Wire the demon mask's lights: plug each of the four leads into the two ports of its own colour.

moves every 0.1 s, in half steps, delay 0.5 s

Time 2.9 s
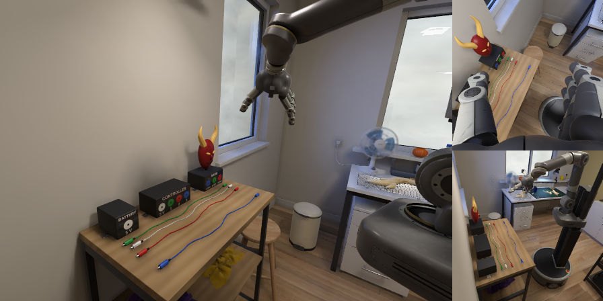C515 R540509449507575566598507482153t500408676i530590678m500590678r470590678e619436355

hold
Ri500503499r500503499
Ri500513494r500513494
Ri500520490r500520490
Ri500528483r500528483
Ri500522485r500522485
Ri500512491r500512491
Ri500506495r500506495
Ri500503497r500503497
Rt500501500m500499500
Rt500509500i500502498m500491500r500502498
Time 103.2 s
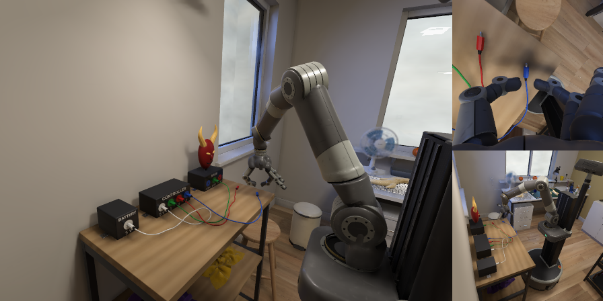C515 R547606497507599513600494496022t500476658i530624657m500521660r470622659e555487404

hold
R500506500
R500514500500498500500
R500524500
R500530500
R502532499
R502530499
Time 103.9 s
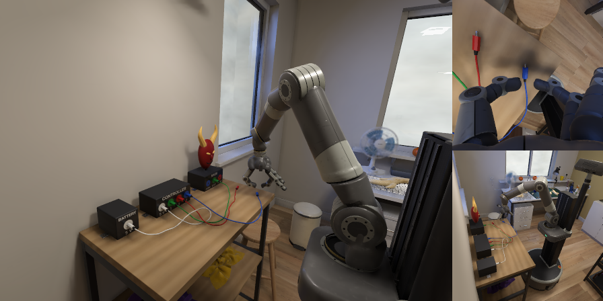C515 R547607497508599512600493495022t500476658i530624657m500521660r470622659e553488405

R500524500
R498516501t500504500m500496500r500503497
R500512500t500505500m500495500
R500510500m500495500
R500506500t500504500m500495500r500503497
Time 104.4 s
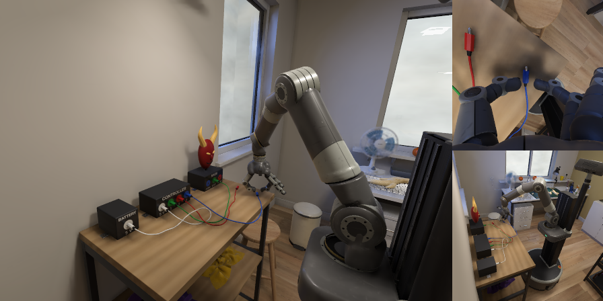C515 R547614497507599512600493496022t500476658i530624657m500521660r470622659e551490407

Rm500495500
R502502499t500503501m500495500
Rt500501499m500495497
Rt500508495i500497503m500484490r500501499
Rt500515490i500493506m500474481r500497502
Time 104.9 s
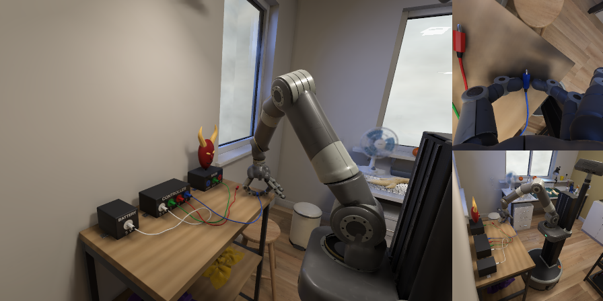C515 R547619497507599512600493496014t500480657i530624657m500517660r470621660e549492410

Rt500517489i500493506m500473480r500494505
Rt500519489i500492506m500472481r500493505
Ri500492506r500495503
Ri500492506r500496503
Ri500492505r500493504
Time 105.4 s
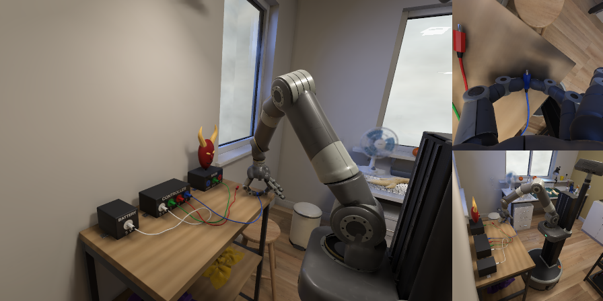C515 R547619497507599512600493496007t500482657i530624658m500513659r470620661e549492410

R500494500i500492505m500471480r500493504
R500488500r500497502
R498478501503498501500i500494503r500496502
R494470500503496503500
R484462497509488508500i500495503r500497501
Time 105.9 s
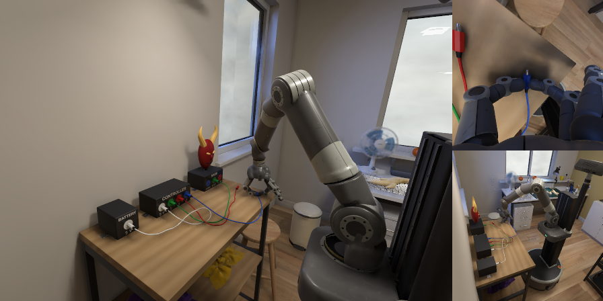C515 R547619497507599512600493496005t500484656i530612667m500512659r470610668e549492410

R473460494517480513500i500495502r500497501
R459470493524472515500r500496502
R449484492529466516500r500495502
R437492494530460513500i500497501r500495502
R426496493530454507500
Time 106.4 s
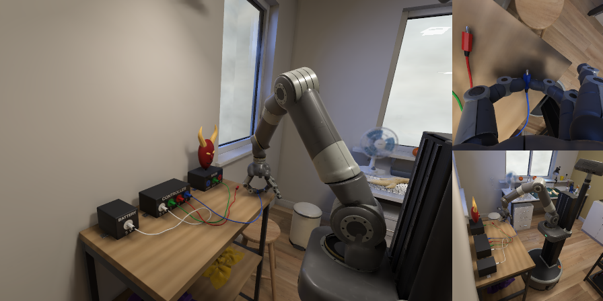C515 R547615497506599513600494498005t500484657i530602673m500512659r470602673e551490407

R420498494531454492500
R419500492531458479500e465506478
R436502492526472476500e451510472
R459500497521486480500e442514467
R470500498517490482500e438518460
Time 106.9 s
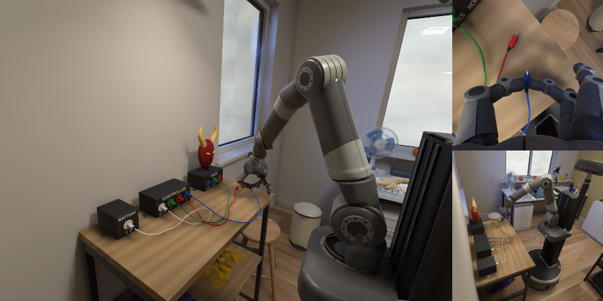C515 R534608496487593534596504527005t500484657i530596676m500512659r470596676e564482398

R473500496517490482500e434524455
R470502498518492479500e427532447
R464502500523492475500e409550436
R458504502526492470500e396566423
R453504505526494470500e397578427
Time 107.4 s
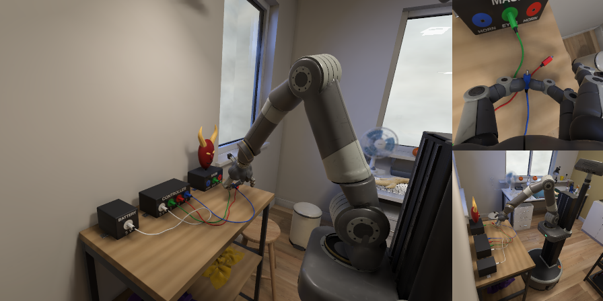C515 R516608495487585552582480554005t500484657i530594676m500512659r470595676e555483392

R451506510525496473500e407584439
R456508513519498481500e431572460
R466508512511498490500
R480504511505500496500
R490502508
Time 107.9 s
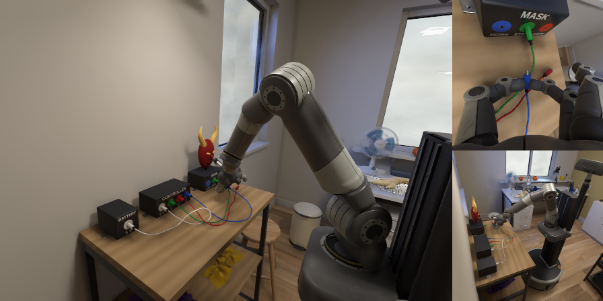C515 R507608495500575566569452555005t500484657i530594676m500512659r470595676e533494377

hold
R500502500
hold
R500500500
hold
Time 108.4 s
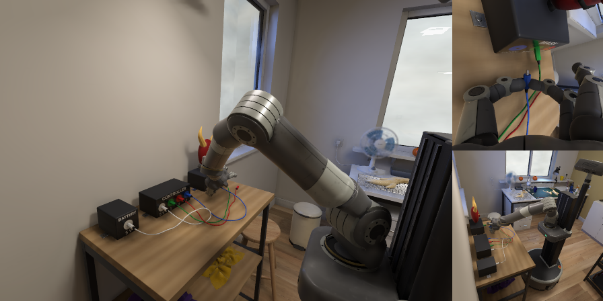C515 R497609498509564576559435548005t500484657i530594676m500512659r470595676e518510368

R498500501496500495500
R494500502494500487500
R492502507489500480500
R488502508485502475500
R486504509482502472500
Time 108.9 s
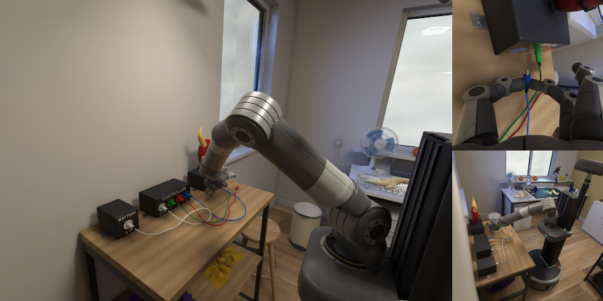C515 R496609499509564576559435548005t500484657i530594676m500512659r470595676e517510368

R480504511480502473500
R480502511485502480500
R482502510491500486500
R486500509496500493500
R488500508497500499500
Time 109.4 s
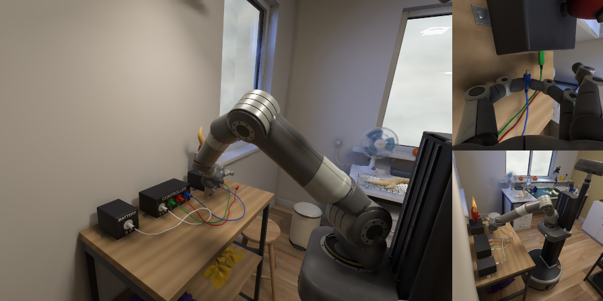C515 R494610500521569570548431554005t500484657i530594676m500512659r470595676e518509376

R492500507
R493500504
R492500503
R493500504
R491500505
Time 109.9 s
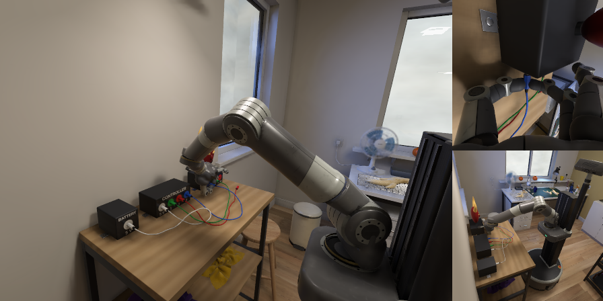C515 R490610502532572562538430561005t500484657i530594676m500512659r470595676e515513386

R491500505
R489502506
R487500506
R488500508
R488502508
